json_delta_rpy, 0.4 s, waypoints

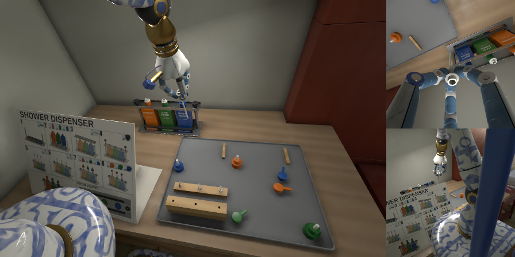R 530 -167 250, 24 -3 -97, 79 59 17, 10, tips 0 -12 146, 14 7 146, -10 5 146. Base. Camera 77 -324 538, 71 21 -68, 20 -98 -9

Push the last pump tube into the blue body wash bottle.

{"arm": {"position": {"x": 74.3, "y": 42.1, "z": 18.6}, "rotation": {"roll": -0.3, "pitch": -4.3, "yaw": 0.1}, "grip": 0.00, "thumb": {"thumb_x": 0.0, "thumb_y": 6.7, "thumb_z": -3.0}, "index": {"index_x": -10.2, "index_y": -5.7, "index_z": -5.1}, "middle": {"middle_x": 9.5, "middle_y": -5.0, "middle_z": -5.4}}, "base": {"forward": -0.1, "left": 0.1, "turn_left": 0.0}}
